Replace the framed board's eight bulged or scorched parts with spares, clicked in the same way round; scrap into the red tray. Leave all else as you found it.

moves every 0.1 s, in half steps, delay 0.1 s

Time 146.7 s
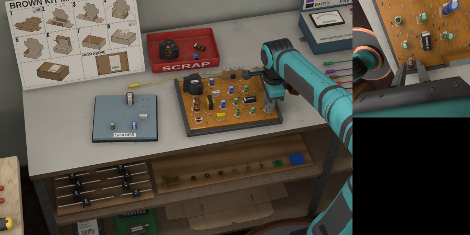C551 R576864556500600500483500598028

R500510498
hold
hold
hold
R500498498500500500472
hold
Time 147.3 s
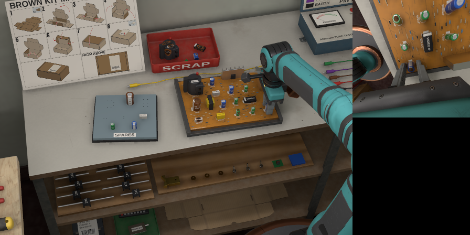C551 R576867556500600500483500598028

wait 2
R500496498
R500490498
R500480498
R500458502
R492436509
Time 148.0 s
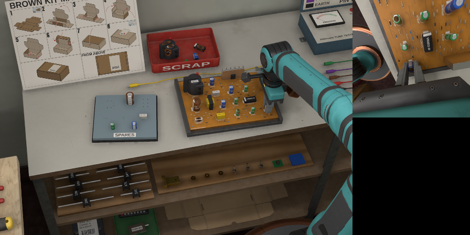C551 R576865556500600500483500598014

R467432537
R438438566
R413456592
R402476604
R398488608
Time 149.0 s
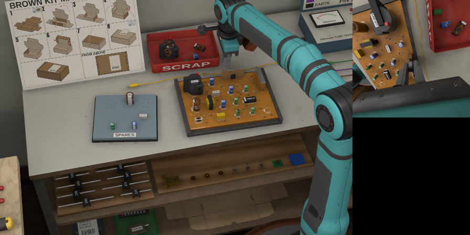C551 R540850595500600500483500599014

R401492607500502500500
R403492605
R411492595
R424492581
R446494558
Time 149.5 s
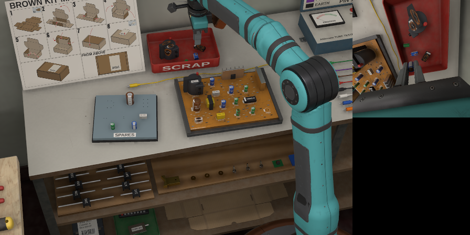C551 R518849619501600499484501599014

R465494539
R485496520
hold
R500498500
hold
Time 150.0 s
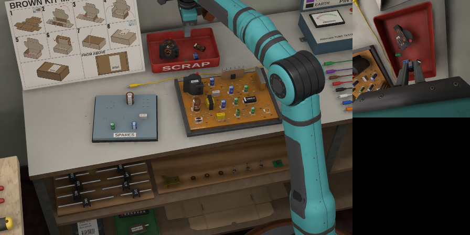C551 R511848626500600500484500599014

hold
R500516498
R500536498
R498564498
R496576497
R498574498
R500562498
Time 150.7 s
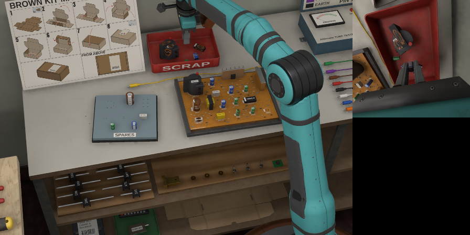C551 R511859626500600499484501599014

R502544498
R502528498
R502514498
hold
hold
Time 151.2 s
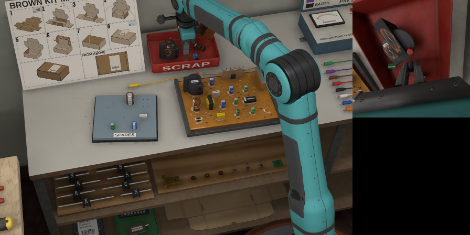C551 R510869626500600500484500599014

hold
hold
hold
R502496498
hold
hold
R502496498502500500512
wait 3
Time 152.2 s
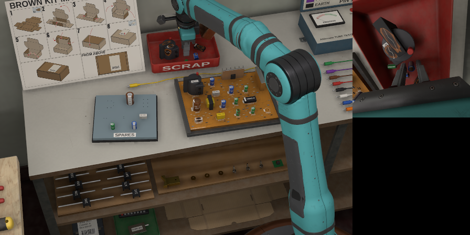C551 R511869626500600500484500599026

R502486498
R502468498
R503442482500496502500
R505422454500486502500
R504424417500474500500
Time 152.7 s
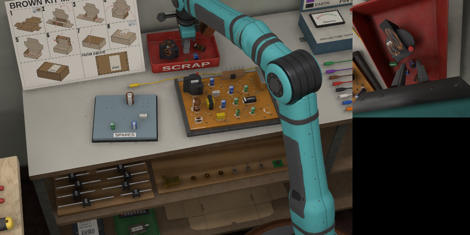C551 R511865625500600500484500599026

R498448384500462500500
R485476367500452500500
R472494361500448500500
R454500363500446500500
R439502368498446499500
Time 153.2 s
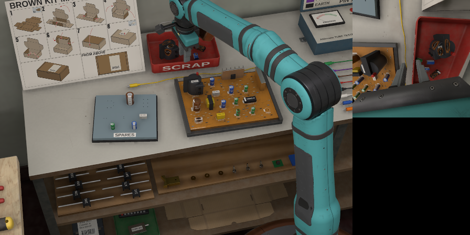C551 R508855600500600501455499589026

R430502374497446501500
R423502380499446502500
R416502381499446501500
R413502381499448501500
R411502384498448501500
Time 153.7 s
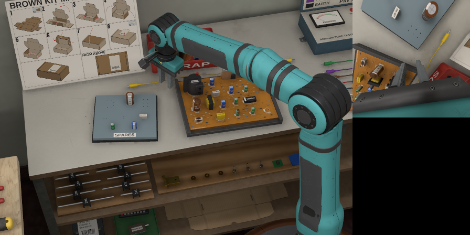C551 R492856572500600500421500562026

R414502384498448501500
R422504390498450501500
R435504402498456501500
R452506421501466502500
R469510446501478502500
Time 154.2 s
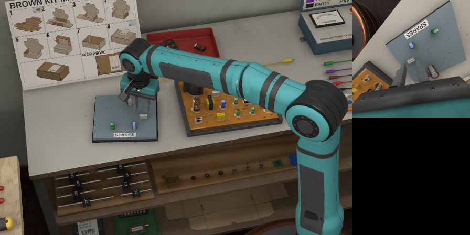C551 R473857546501600500403501526026

R483510469498488502500
R494506487498494500500
hold
R502496498
hold
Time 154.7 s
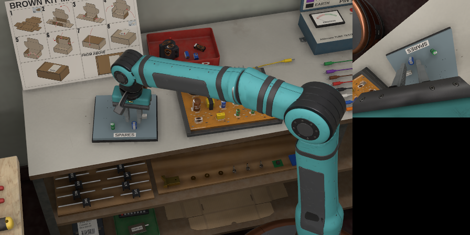C551 R469859539500600500401500515026

hold
R502510498
R502524498
R502534498
R502534500
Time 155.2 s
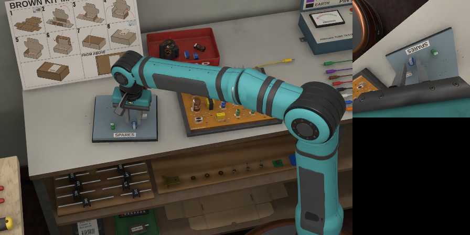C551 R469861538500600500401500515026

R502526500
R502518500
R502508498
hold
hold
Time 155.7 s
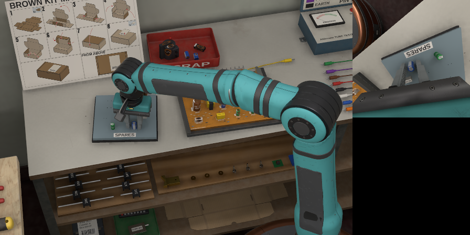C551 R469867539500600500401500515026

hold
R502496498500500500474
hold
hold
R502498500
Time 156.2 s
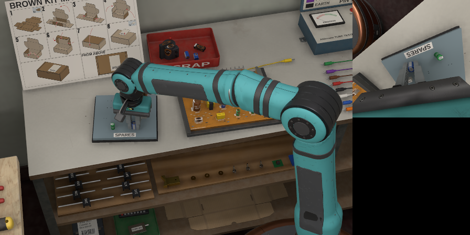C551 R469867538500600500401500515014

R504488499
R504472499
R527458502500510502500
R564456509500524502500
R604464515500538500500
R627476520500546500500
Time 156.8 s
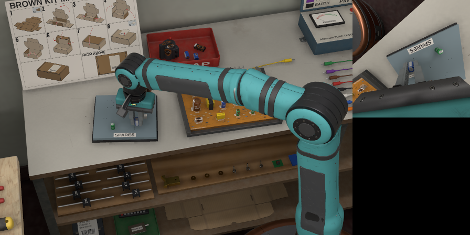C551 R473862539499600500402499521014

R633486522501550498500
R636490522501552497500
R638490522501552497500
R638490520500552500500
R638490521502552499500
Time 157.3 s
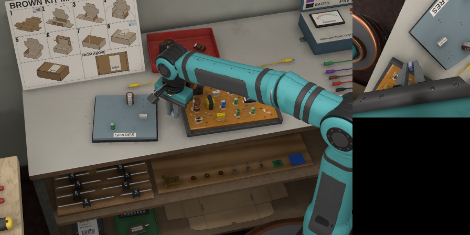C551 R503858544499600500418500557014

R639490521502552499500
R640490523500550497500
R639490523500550497500
R638490522500552497500
R637490522501552498500
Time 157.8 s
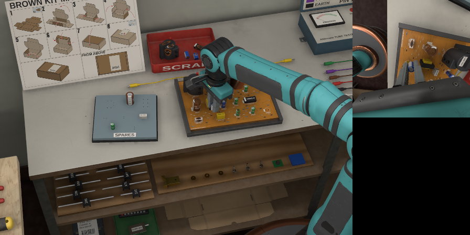C551 R534857549499600500447500585014

R638490521501552498500
R636492521501550498500
R626498521501546498500
R609506519500540498500
R581516514501530496500
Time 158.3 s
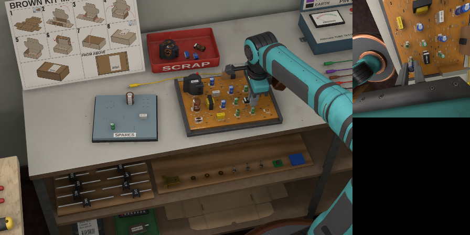C551 R565855554499600500485500599014

R549522508500518496500
R524522503500508498500
R508512500
hold
hold
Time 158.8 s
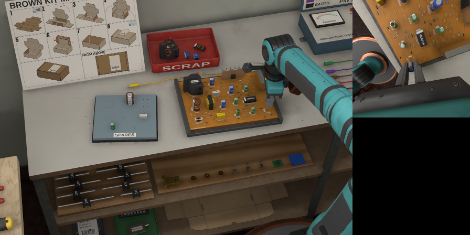C551 R576859556500600500499500600014

hold
hold
hold
R498500500
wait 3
R500508498
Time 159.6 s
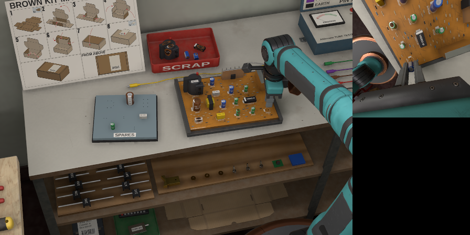C551 R576860557500600500499500600014

R502520498
R502528498
R500526498
R500520498
R500514498
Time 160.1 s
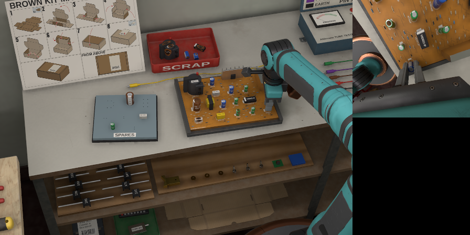C551 R576865557500600500499500600014

hold
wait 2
R500508498
R500516498
R500520498
R500522498
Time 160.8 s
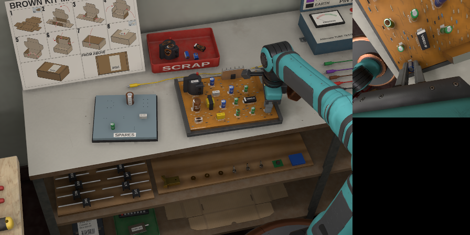C551 R576866557500600500499500600014

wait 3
R500508498
R500498498
R500496498
hold
hold
R500496498500502500512
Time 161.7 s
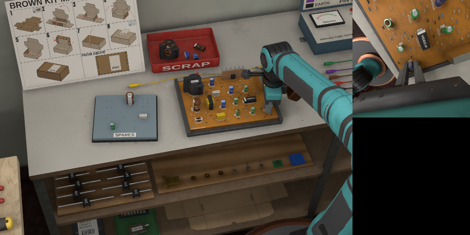C551 R576866556500600500499500600014

hold
hold
hold
R500494498
R500482498
R498468498
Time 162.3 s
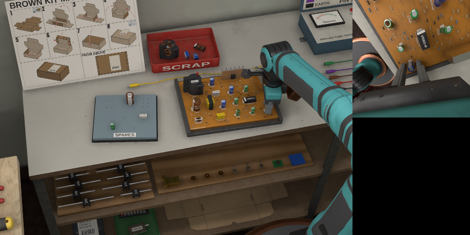C551 R576866556500600500500500600026

R478452494
R454444490
R426460484
R410486482500500500497
R410506480
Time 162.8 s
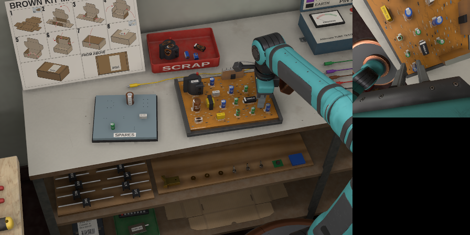C551 R567857555500600500500500600025

R422510482
R446508486
R464506490
R482502494
hold
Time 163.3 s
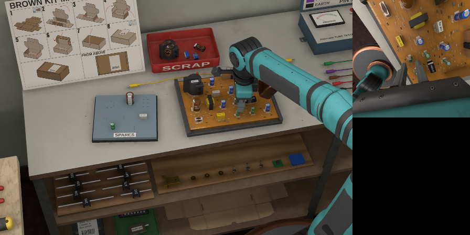C551 R552859552500600500500500600023

R498498498
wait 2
R502510500
R502522500
R500534500
R500534498
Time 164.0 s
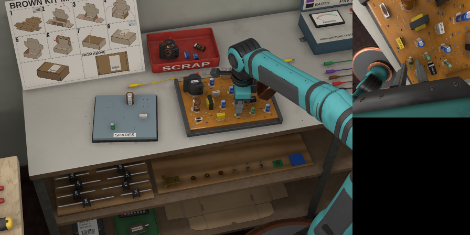C551 R552861552500600500500500600023

R500528498
R502518498
hold
R502502498
hold
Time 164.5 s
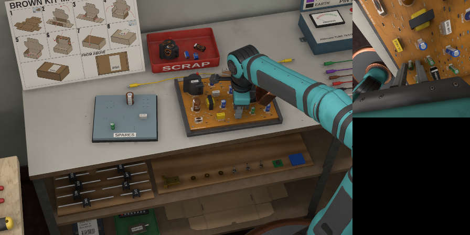C551 R552867552500600500500500600023

hold
R500498498502500500477
hold
hold
hold
R500494498
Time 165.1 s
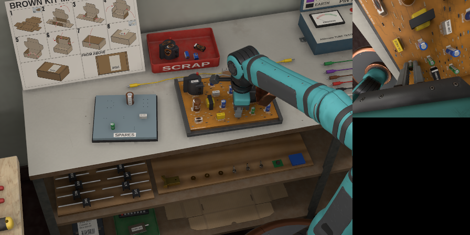C551 R552867552500600501500499600011

R500488498
R500474500
R500454500
R488444518
R468446550
R448458586
R438478608
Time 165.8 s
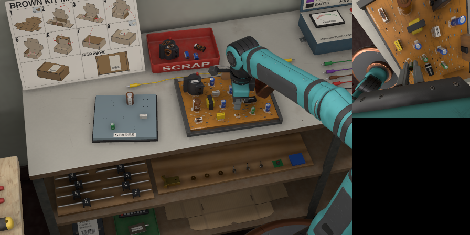C551 R549858555500600501500499600011

R438492620
R444500624500502500500
R450500626
R457500628
R463500630
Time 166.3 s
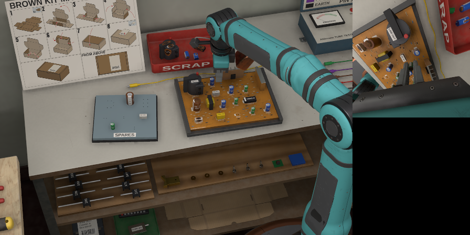C551 R536855583501600500501500600011

R471500632502502502500
R479502622
R485502606
R491504582
R497508556
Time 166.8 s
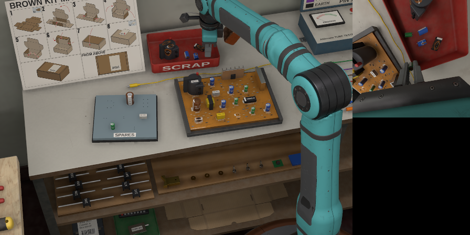C551 R529856612500600500502500600011

R501508530
R502504512
hold
hold
hold
